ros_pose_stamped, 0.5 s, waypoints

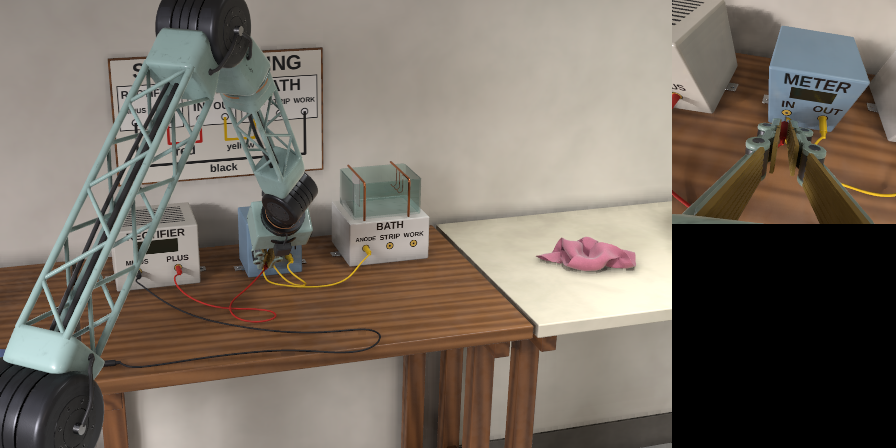R 996 8 67, 62 38 -69, 52 -85 0, 11. Base. Camera -991 -697 948, 90 25 -35, 26 -97 0
pose: {position: {x: 0.9959, y: 0.0075, z: 0.0671}, orientation: {x: -0.884, y: -0.249, z: -0.380, w: 0.108}}
gripper: {position: 0.0106}
base: {forward: 0.0000, left: 0.0000, turn_left: 0.000}

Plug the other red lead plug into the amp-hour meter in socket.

pose: {position: {x: 1.0084, y: 0.0145, z: 0.0673}, orientation: {x: -0.885, y: -0.245, z: -0.381, w: 0.106}}
gripper: {position: 0.0000}
base: {forward: 0.0000, left: -0.0001, turn_left: 0.000}
